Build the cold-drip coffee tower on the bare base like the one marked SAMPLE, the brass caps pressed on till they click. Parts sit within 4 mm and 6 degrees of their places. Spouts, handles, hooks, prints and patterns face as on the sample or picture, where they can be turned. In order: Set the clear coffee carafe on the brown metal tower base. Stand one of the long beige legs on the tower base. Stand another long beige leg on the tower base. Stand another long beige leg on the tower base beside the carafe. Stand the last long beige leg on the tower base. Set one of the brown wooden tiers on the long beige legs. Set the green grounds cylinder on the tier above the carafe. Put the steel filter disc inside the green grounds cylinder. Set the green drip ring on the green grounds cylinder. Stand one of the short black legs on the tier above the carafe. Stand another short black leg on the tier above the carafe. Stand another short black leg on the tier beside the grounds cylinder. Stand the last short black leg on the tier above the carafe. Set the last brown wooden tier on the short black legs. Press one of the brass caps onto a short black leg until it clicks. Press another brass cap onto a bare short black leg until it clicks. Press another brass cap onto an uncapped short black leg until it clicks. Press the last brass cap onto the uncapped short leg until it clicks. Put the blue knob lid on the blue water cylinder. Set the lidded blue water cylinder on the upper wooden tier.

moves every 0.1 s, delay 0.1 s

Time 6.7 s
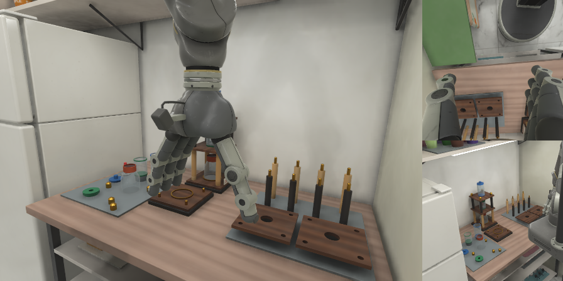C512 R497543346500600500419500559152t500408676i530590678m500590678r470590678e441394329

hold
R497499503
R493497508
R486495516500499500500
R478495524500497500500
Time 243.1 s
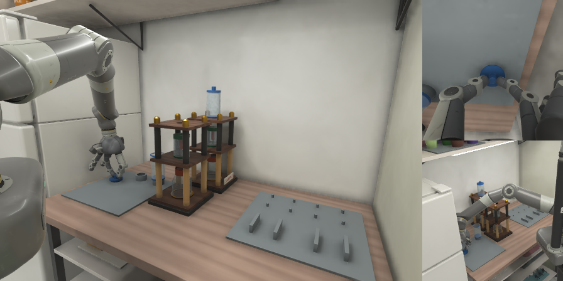C512 R395592500505599509412500547015t500479676i530624657m500518678r470623658e421476411

Rt500505498i500495504m500490496r500498501
Rt500510496i500493506m500484493r500495505
Rt500511496i500492506m500483493r500492506
Rt500511496i500492506m500483493r500492506
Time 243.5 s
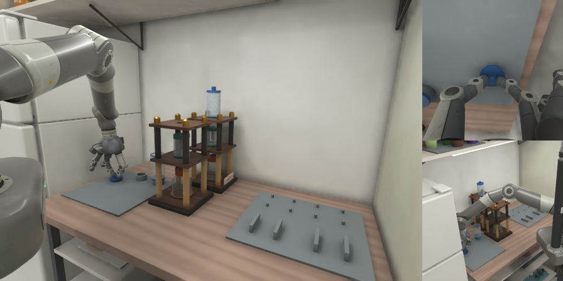C512 R395592500505599509411500547012t500480676i530621660m500516678r470619662e421476411

Ri500492506r500492506
R500498499i500492505r500492505
R500491499i500492505r500494504
R502482500500501500500i500492505r500495503
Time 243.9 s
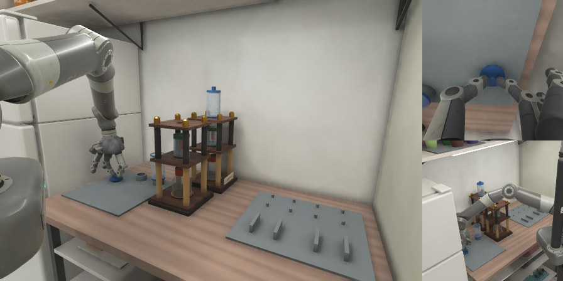C512 R395592499505599509411500547012t500481675i530611667m500516678r470609669e421476411

R507472500i500492505r500495503
R512466499500501500500i500492504
R520463497500502500500i500491504
R527462496499503500500i500493503r500498501
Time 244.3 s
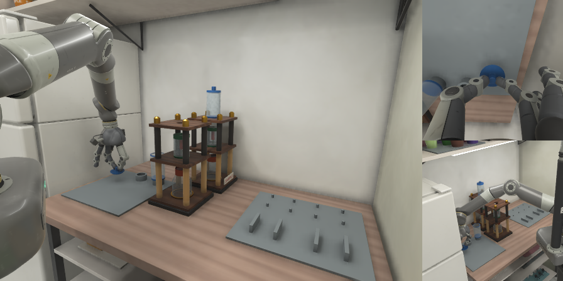C512 R398581499505599510412500548012t500481675i530601673m500516678r470603673e422469408

R533462497499503500500
R537465496499503500500
R539467495499503500500r500498501
R540468495499504500500
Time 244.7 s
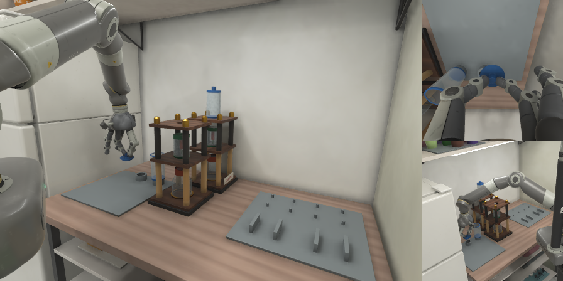C512 R412565497505599509414500551012t500481675i530595676m500516678r470601674e430459402

R541470495499504499500
R541474495499503499500
R539480496500502500500
R535487496500502500500
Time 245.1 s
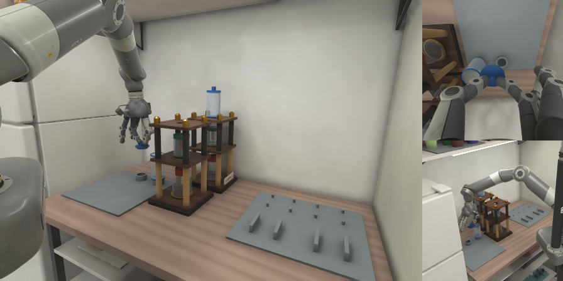C512 R430552494506600508417501556012t500481675i530595676m500516678r470600674e437452396

R528497496
R520506498499501499500
R512513499
R506516499500501500500
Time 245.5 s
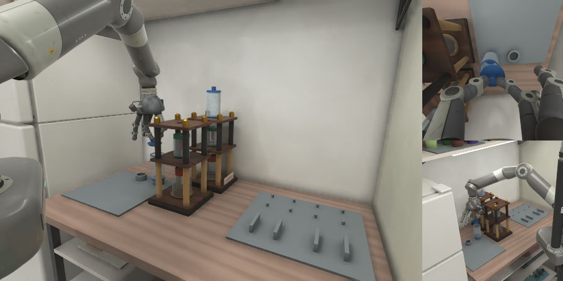C512 R442550493506600507418501557012t500481675i530595676m500516678r470600674e442451394

R502512499
R501506500
hold
hold
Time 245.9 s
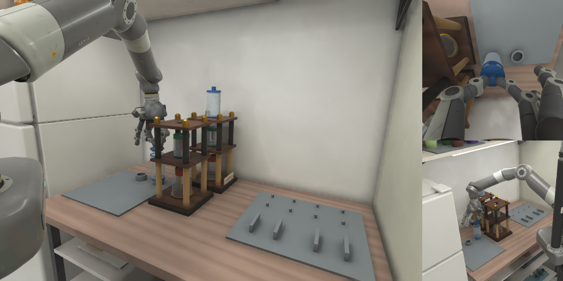C512 R444555493506600507419501558012t500481675i530595676m500516678r470600674e443453395

hold
R500500499
R500502500
R500504500
R500505500
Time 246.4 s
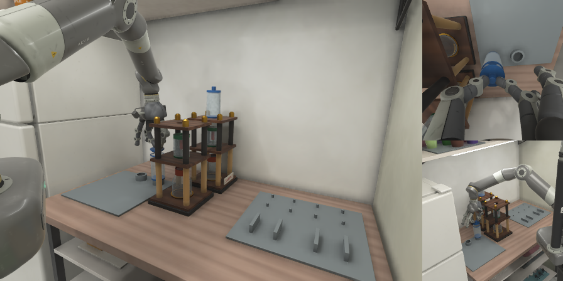C512 R444555493506600507419501558012t500481675i530595676m500516678r470600674e443453395

R501505499500500501500
R501505499
R500505500
R500505500
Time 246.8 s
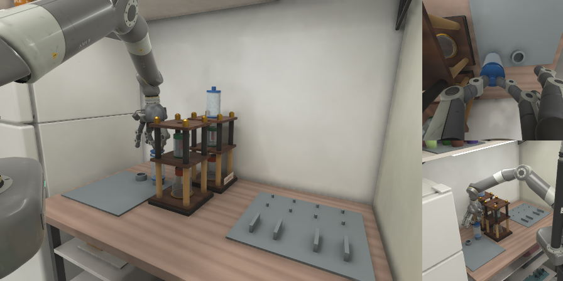C512 R444558492506600507419500558012t500481675i530595676m500516678r470600674e444454395

R500504500
R500504500
R500505500
R500505500
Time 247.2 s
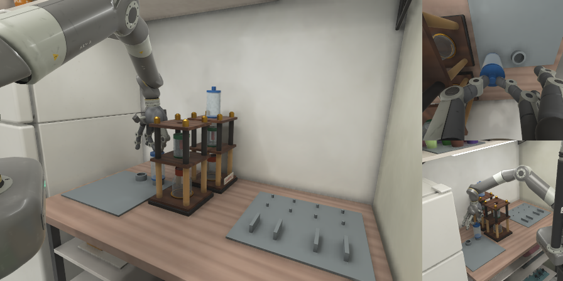C512 R444560493505600507419500558012t500481675i530595676m500516678r470600674e444455396

R500504499
R500506499
R500508500
R500500500
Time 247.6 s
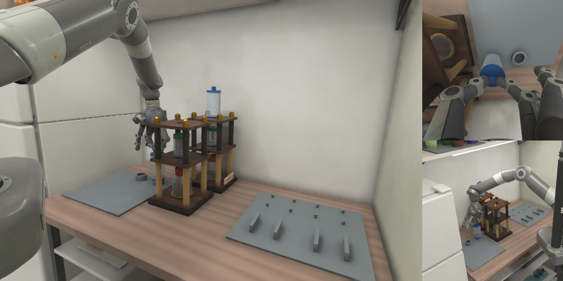C512 R444561493506600508419500558011t500481675i530595676m500516678r470600674e444455396

hold
hold
hold
hold
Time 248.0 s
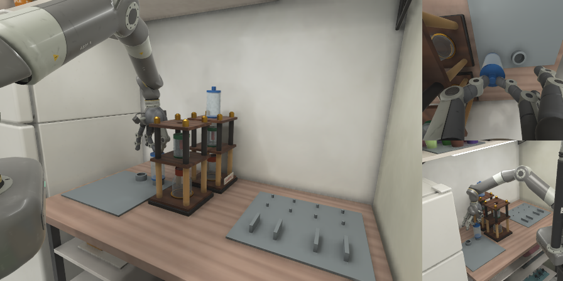C512 R444560493506600507419500558012t500481675i530595676m500516678r470600674e444455396

hold
Rt500506498m500491497r500499500
R500500499t500501500m500499500r500499500
Rt500498500m500501500r500501500
R500500500t500497500m500502500r500501500
Rt500496500m500503500
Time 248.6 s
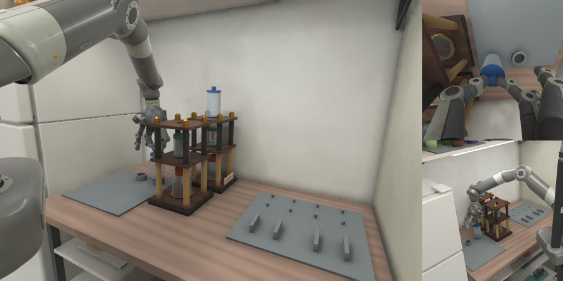C512 R444560492505600507419500558014t500480676i530595676m500517678r470599675e444455396

R501499500t500496500i500502499m500505500r500501499
R501492500
R500485500501500499500i500508496r500507496
R499483499504502497500i500515492r500515491
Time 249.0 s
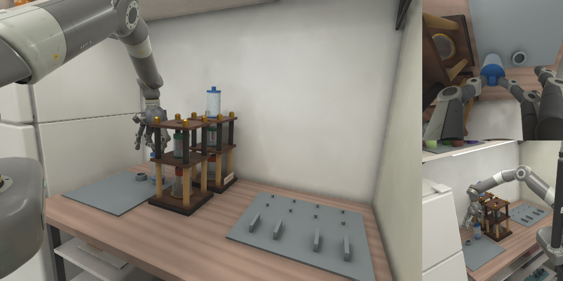C512 R444559493506600507419500558022t500476676i530596675m500522678r470601674e444454395

R499487498507504494500i500521487r500516490
R499490499510506492500i500518489r500514489
R498492499512507491500i500514490r500510492
R498493498512507490500r500509492
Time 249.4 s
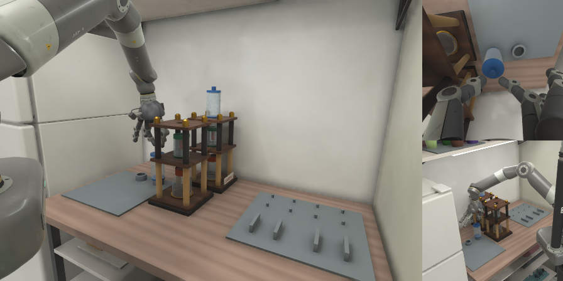C512 R444553492514598516422501563024t500475676i530616664m500523678r470616664e440446391

R498494498512506490500i500503497
R498495498512506490500i500504496
R498496497512507490500
R497500497511506490500r500504496
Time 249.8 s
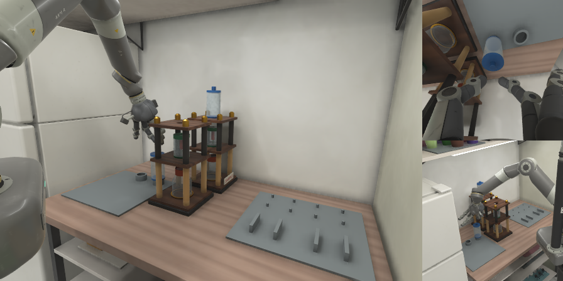C512 R444551492531590531429500571024t500475676i530621661m500523678r470622660e429438386

R497505497510505492500i500503497
R499509499506503495500r500504496
R500510499503502497500
R501508500i500503497
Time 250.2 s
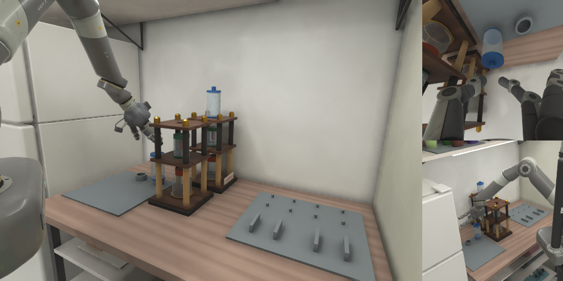C512 R443552491543581540434498576024t500475676i530620661m500523678r470622660e418436385

R499505500
Ri500503497
Ri500503497
Ri500503497
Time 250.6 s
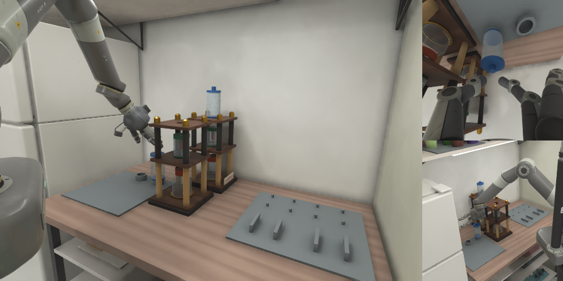C512 R443554491545580540435498576024t500475676i530618663m500523678r470622660e417437387

Ri500503497
R500501500t500496500m500504500
R500505500t500487500i500505496m500513500
R500509500t500480500i500506495m500520500
R500514499t500479500i500505496m500520500
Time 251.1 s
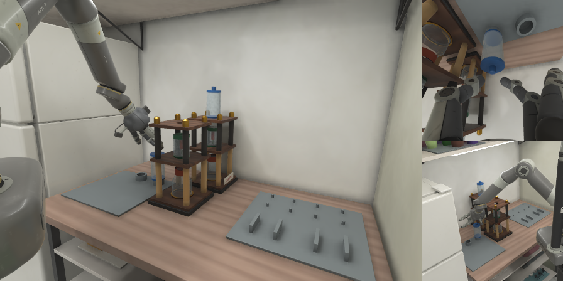C512 R443556491545580540435498576039t500468676i530617664m500530678r470622660e417438387

R500517499i500505496
R500517500i500505496
R500516500i500505496
R501513500
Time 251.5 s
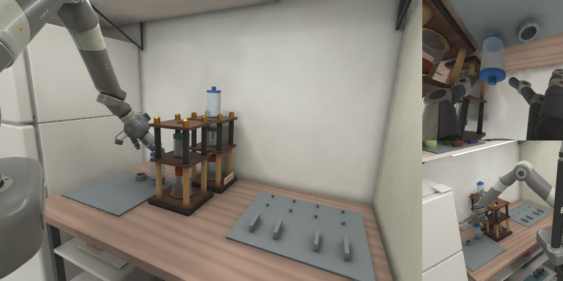C512 R443563491545580540435498576072t500451676i530622659m500546678r470622660e416441390

R500509500m500501500
R500504499i500502498
hold
hold
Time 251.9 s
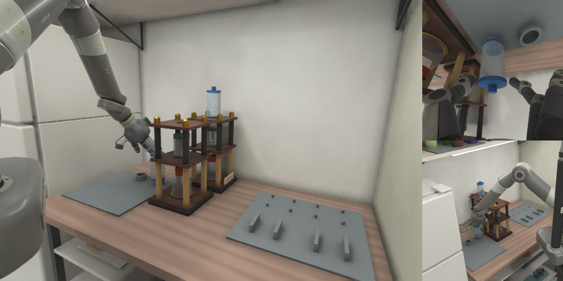C512 R443567491545580540435498576073t500451676i530623659m500547678r470622660e415443392

R500500500
R500501500t500504500i500502498m500496500r500503497
R500504500t500505500m500495500
R500506500499499501500t500505500m500495500
R500504500t500505500m500495500
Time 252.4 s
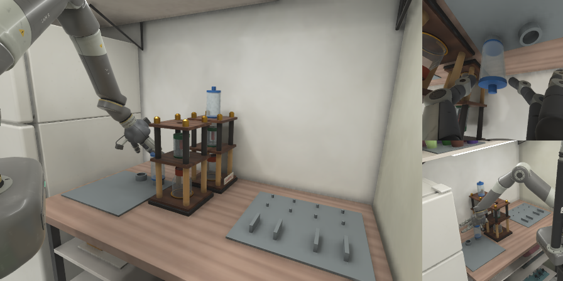C512 R443567491545580540435498576068t500453676i530622659m500545678r470621660e415443393

R501501500500500500500t500505500m500495500
Rt500505500m500495500
Rt500505500m500495500
Rt500501500m500498500
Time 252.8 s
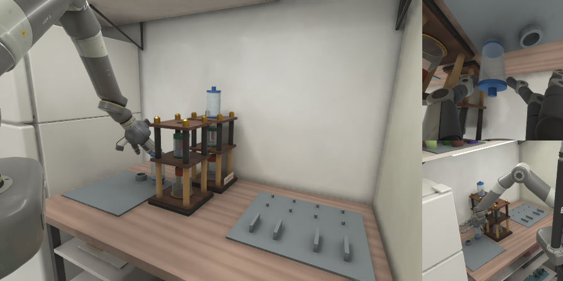C512 R443568491544580540435498576058t500458676i530622659m500539678r470621660e415444393

Rt500506499i500501499m500490498r500502498
Rt500512497i500497503m500480495r500498501
Rt500516496i500493506m500475493r500494504
Ri500491507r500494505
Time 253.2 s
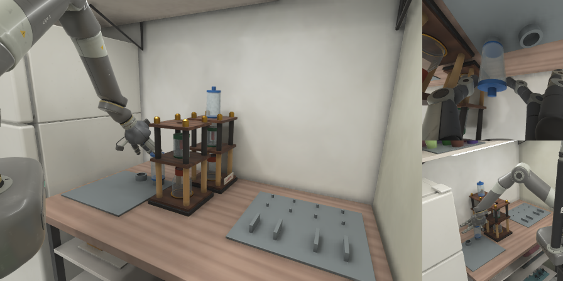C512 R443569491544580540435498576054t500459676i530620661m500537678r470617664e415444393

Rt500517496i500491506m500475493r500496503
R500498500i500493505r500498501
R500490500i500493504r500498501
R500479499i500492505
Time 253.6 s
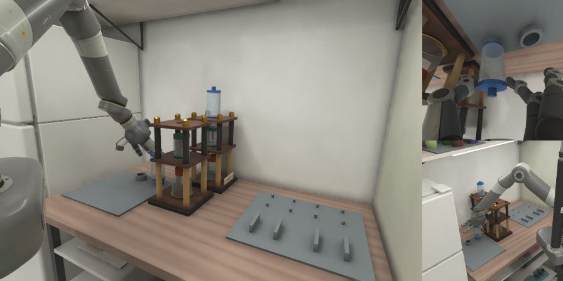C512 R443568491544580540435498576054t500460675i530610669m500537678r470607671e415444393

R500465499
R500455500i500494503
R500449500
R500446500
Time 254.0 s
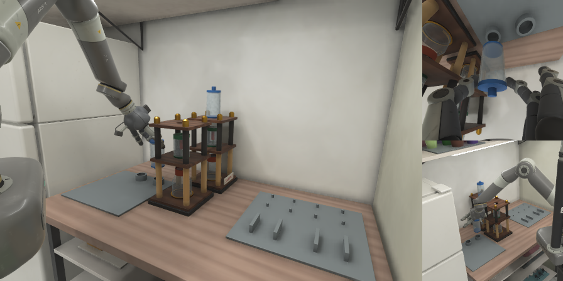C512 R443552491544580540435498576054t500460675i530601674m500537678r470604673e417437387

R500445500i500496502r500504497
R501445499500500500500
R501445499500499500500
R502445498
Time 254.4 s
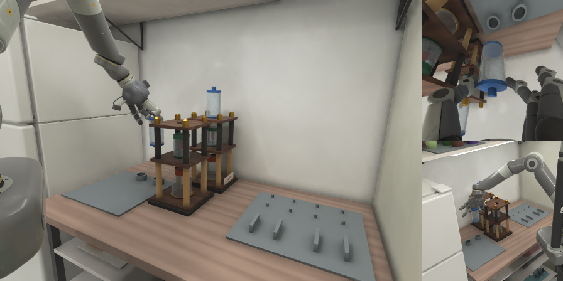C512 R443527491544580541434498575054t500460675i530597675m500537678r470602674e419428376

R504447496
R508449492
R512453488500500500500
R515457485
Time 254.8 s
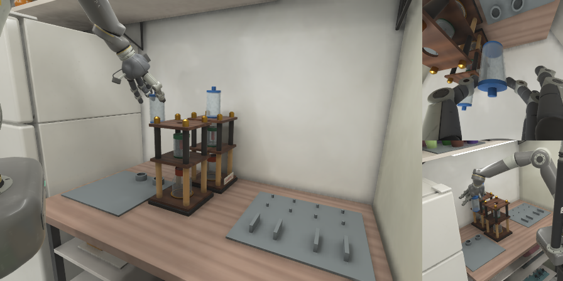C512 R446504488544580541434498575054t500460675i530597676m500537678r470602674e420422366

R519463480
R523470476499499500500
R527477472
R530484469
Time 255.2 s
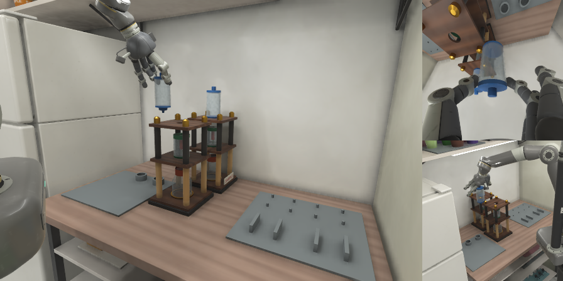C512 R454489479543580541433498574054t500460675i530597676m500537678r470602674e421417355

R533490465
R534496464
R530506468500500500500
R523516476
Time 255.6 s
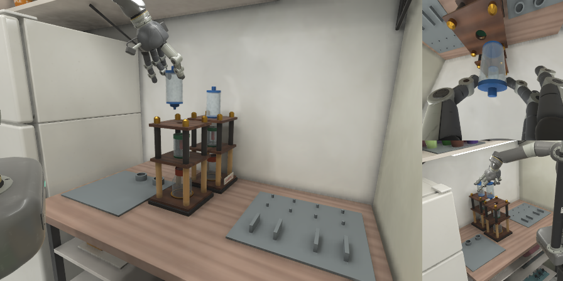C512 R468486463543580541433498574054t500460675i530597676m500537678r470601674e421412341

R513521486
R506521493
R503515497
R501508499
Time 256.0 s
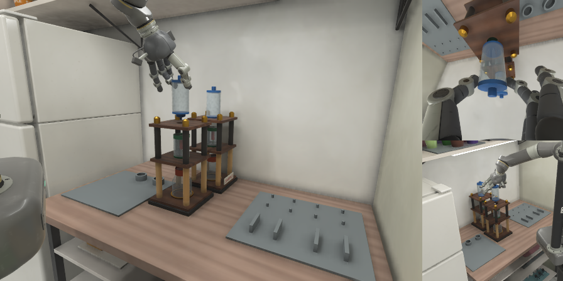C512 R473495457543580541432498574054t500460675i530597676m500537678r470601674e421411336

R500503500
hold
hold
hold
R500502500
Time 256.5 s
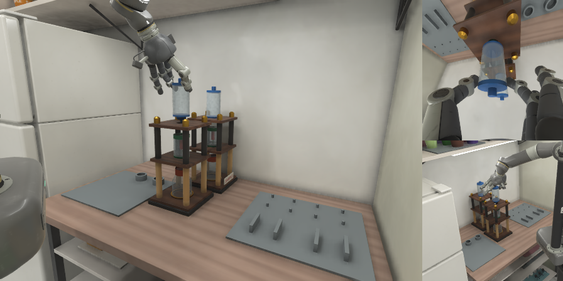C512 R473496457543580541433498574054t500460675i530597676m500537678r470601674e421412337

R500504500
R500505500
R500505499
R500505499
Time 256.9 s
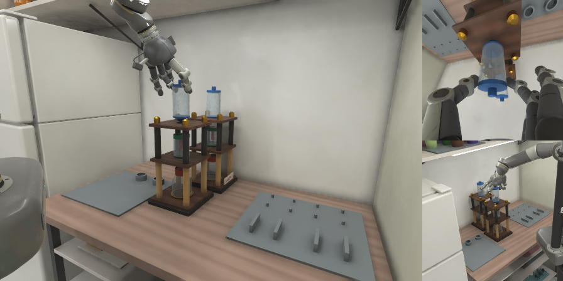C512 R473498458543580541432498574054t500460675i530597676m500537678r470601674e421412338

R500505499
R500505500
R500505500
R500505500
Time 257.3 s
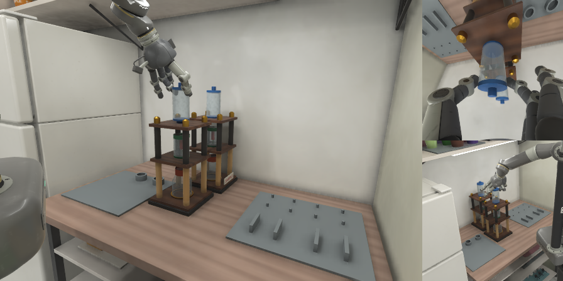C512 R473500457543580541433498574054t500460675i530597676m500537678r470601674e421412338

R500505500
R500505500
R500505499
R499506499
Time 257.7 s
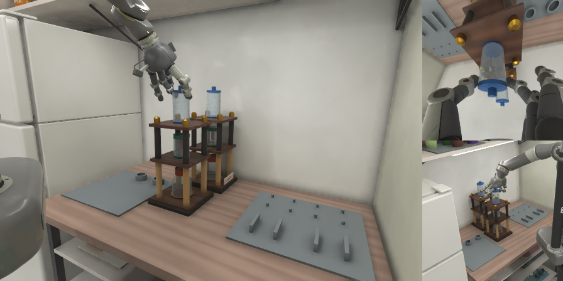C512 R473502458543580541433498574054t500460675i530597676m500537678r470601674e422412339

R500500500
hold
R500500500500500500500
hold
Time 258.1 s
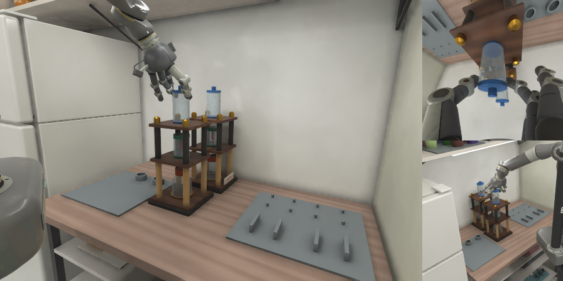C512 R473502458543580541433498574054t500460675i530597676m500537678r470601674e422412339

hold
hold
Rt500514497i500499500m500479495r500506497
Rt500506499m500491498r500502499
R500499500t500499500i500501500m500501500r500499500
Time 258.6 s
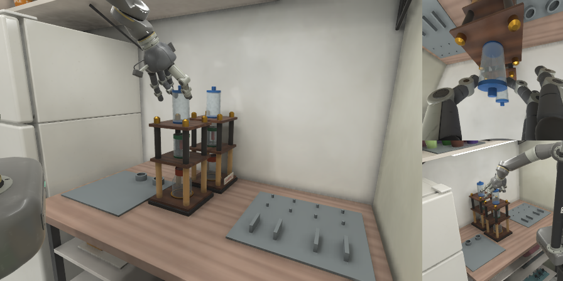C512 R473502457543580541432498574054t500460675i530596676m500537678r470603674e422412339

Rt500498500i500501500m500501500
Rt500497500m500502500r500498501
R500499499t500496500m500503500
R497495497t500489500i500511494m500511500r500510494
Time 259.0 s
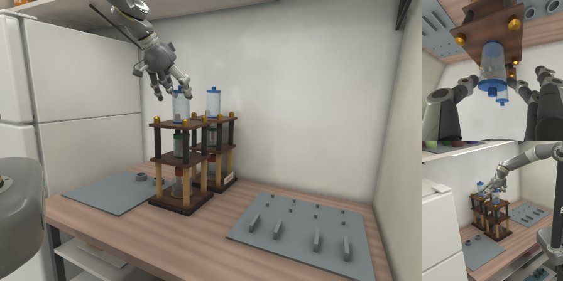C512 R473502458543580541432498574059t500458675i530597676m500540678r470601674e422412339

R493491493t500488500i500516490m500513500r500515490
R485488485i500516490m500510500r500516488
R478487478i500515489r500511491
R475487476i500513490r500509492
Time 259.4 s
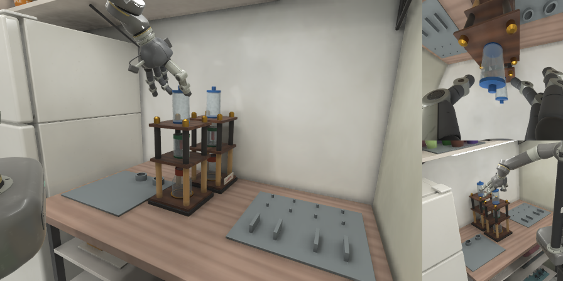C512 R470499454543580542432498574081t500447676i530611668m500552678r470614666e419411334

R476489478r500508493
R482492484i500505496
R488494489r500507494
R493497494i500501499
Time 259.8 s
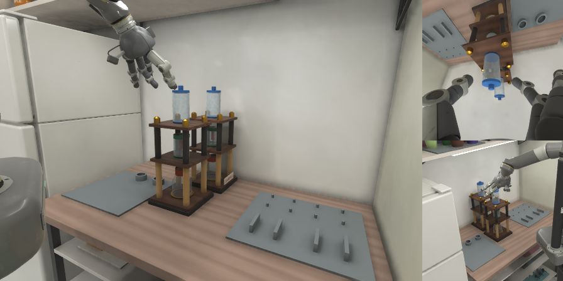C512 R459494445543580542432498574084t500445675i530623658m500553678r470618663e414410323

R497499496
Rr500504496
hold
hold
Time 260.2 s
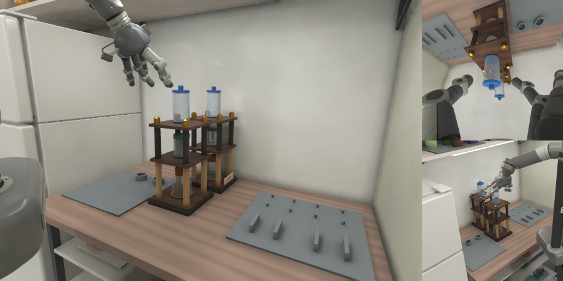C512 R458493443543580542432498574084t500445675i530624657m500553678r470623659e413410321

Rr500504496
Rr500503497
hold
hold
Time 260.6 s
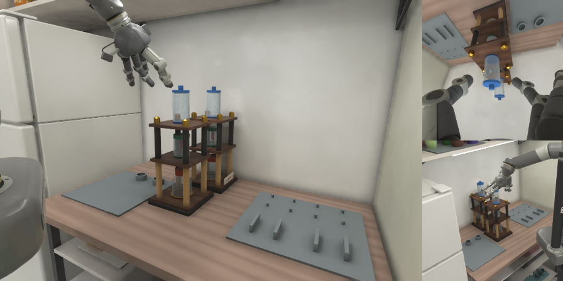C512 R458493443543580541433498574084t500445675i530624657m500553678r470621660e413410321

hold
Rr500503497
hold
hold
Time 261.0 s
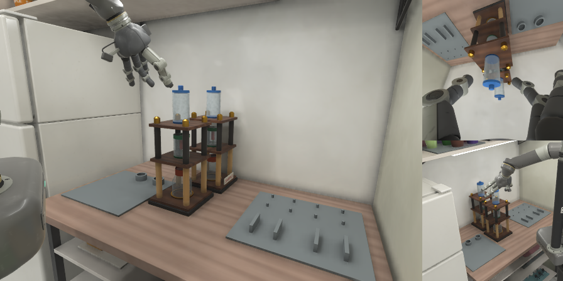C512 R458493443543580541433498574084t500445675i530624657m500553678r470620661e413410321

Rr500503497
hold
Rr500503497
Rr500503497
Rr500503497
Rr500503497
Rr500504496
hold
Rr500506495
hold
hold
Rr500505496
Rr500505496
Rr500505496
Rr500504496
Rr500503497
done
